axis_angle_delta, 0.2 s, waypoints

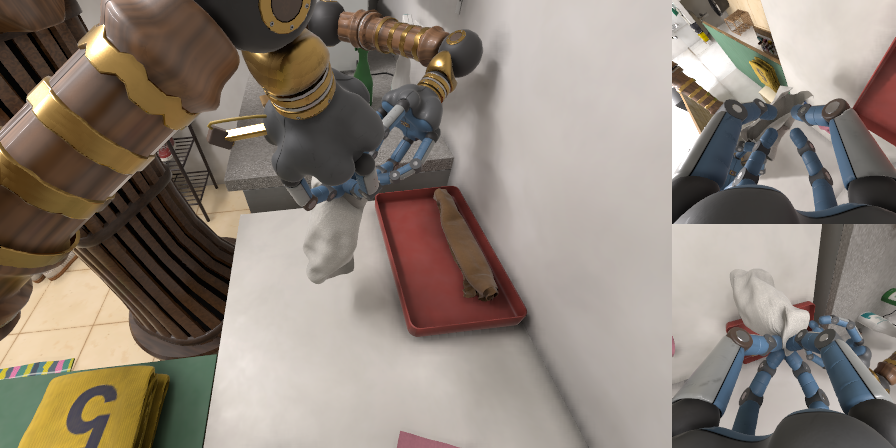R 715 -118 1132, 4 43 -90, 43 81 41, 9, tips 0 -15 175, 15 1 174, -1 14 174, -10 -1 173. L 721 21 1050, -39 -78 -49, 10 49 -87, 35, tips 0 27 179, 27 0 178, 0 -27 178, -27 0 178. Base. Camera 834 -444 1419, -26 62 -74, 94 33 -5

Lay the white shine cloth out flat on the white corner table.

right position: 0.0 0.0 0.0; gripper: 0.0; thumb: 0.0 1.2 -0.7; index: -1.9 -0.1 -1.2; middle: 0.0 -1.9 -1.2; ring: 1.5 0.2 -0.9
left position: -0.2 -0.6 -1.3; rotation: 0.48 0.81 0.33 6.1; gripper: 3.6; thumb: 0.0 0.0 0.0; index: 0.1 0.0 0.0; middle: 0.0 -0.1 0.0; ring: -0.1 0.0 0.0
base: 0.0 0.0 0.0
